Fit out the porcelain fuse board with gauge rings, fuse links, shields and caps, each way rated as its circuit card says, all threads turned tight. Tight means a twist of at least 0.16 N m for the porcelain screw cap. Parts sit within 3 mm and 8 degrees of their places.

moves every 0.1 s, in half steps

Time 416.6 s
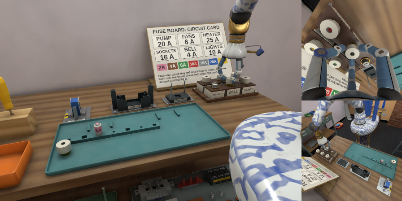C525 R586572452500600500417500444039t500473646i524514646m476514647e580463384

R500498500500452500500t500505500i496497500m505497500
Rt500505500i496497500m501500500
Ri500499500
R500500500500500500500t500502499i495497498m506497498
Rt500509496i486492494m516491493
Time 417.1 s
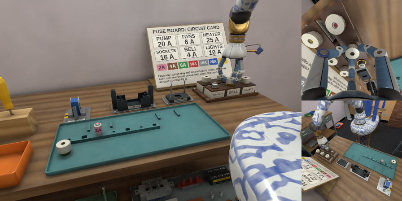C525 R586571452500600500431500428034t500477647i523513647m477513647e582463384

Rt500513494i481489491m521488490
R502500500500522500500
R502500498500564500500t500513494i482490491
R500500498500598500500t500513494m519489490
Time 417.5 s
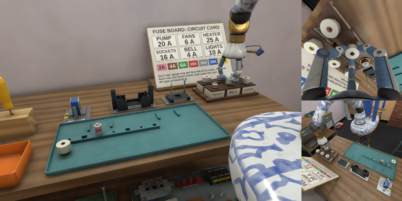C525 R586571452500600500413501451031t500478646i521512646m479512647e580463384

R500502498498612500500t500515493i479489489m521488488e466506502
R500502498498614500500t500517492i477488487m524486486
R500502500498614500500t500518491i476487486
R500502498500612500500
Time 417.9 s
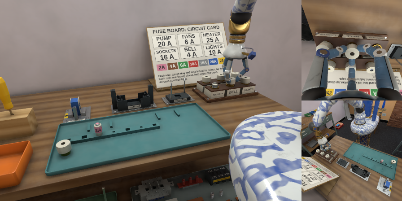C525 R586572452500600500405500530031t500478646i521512646m480512646e574464384

R500502498500612500500
R498502500498614500500e464514502
R498502500498614500500
R498502500498614498500
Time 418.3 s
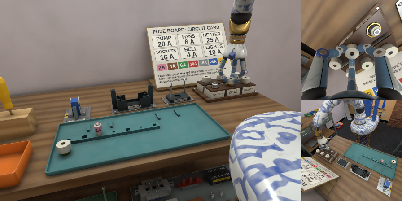C525 R586571452500600501457500590031t500478646i521511646m480512646e567466384

R500504500498612498500i475489487
R500504500498612500500
R500504500498614500500
R500504500498614500500e467522501
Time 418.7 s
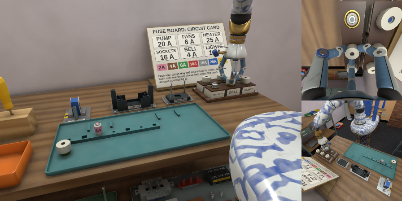C525 R586571452500600500537500593031t500478646i521512646m480511646e562469385

R500504500498614498500
R500504500498614498500
R500504500498612498500
R502506500498612498500
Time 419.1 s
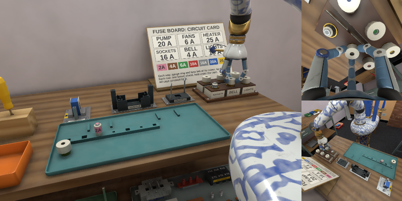C525 R586571452500600500593500537031t500478646i521512646m480511646e556473385

R502506500498614498500
R502506500498614498500e476524501
R502506500498614498500
R502506498498614498500t500510496i485494494m513492494
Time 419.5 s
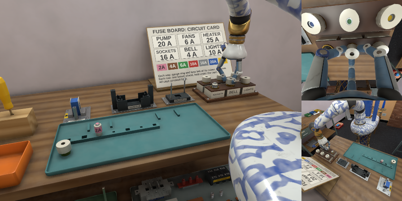C525 R585571452500600500590500457031t500478646i521512646m480511646e551477385

R502506498498614500500t500501500i498499500m502499500e480526502
R503506497498592500500t500499500i501500500m499500500
R502506498498550498500t500499500i501501500m499501500
Rt500499500i501502500m498501500
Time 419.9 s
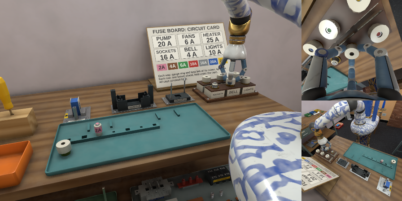C525 R585572452500600500556500417035t500475646i523512646m478512647e548481385

Rt500498500i501502500m498501500
Rt500495500i504503500m495503500
Rt500494500i503502500
Rt500496500i502502500m497502500
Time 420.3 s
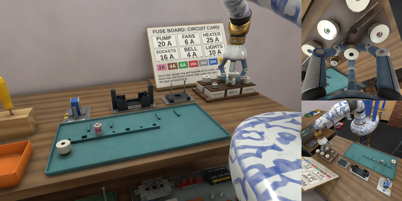C525 R586572452500600500556500417044t500469646i526514646m474515647e548481385

R500500500500476502500t500499500
R500500500502432502500
R502498500502400502500
R500498500502388502500e516480498
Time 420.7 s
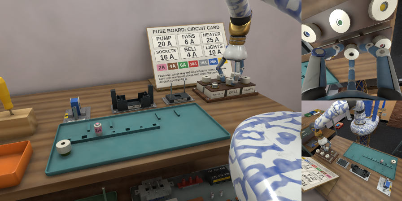C525 R586572452500600500590500456045t500469646i526515646m474515647e550478385

R500498500502386500500
R500498500502386500500
R500498500502386502500
R500498500500388502500
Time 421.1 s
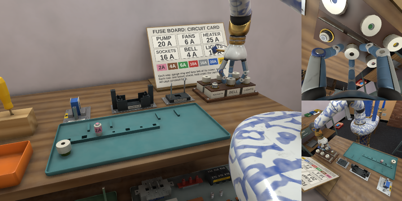C525 R586572452500600500593500536045t500469646i526515646m474515647e555474385

R500500500500386502500e520486500
R500498502502386502500
R500498500502388502500
R500498500502386500500
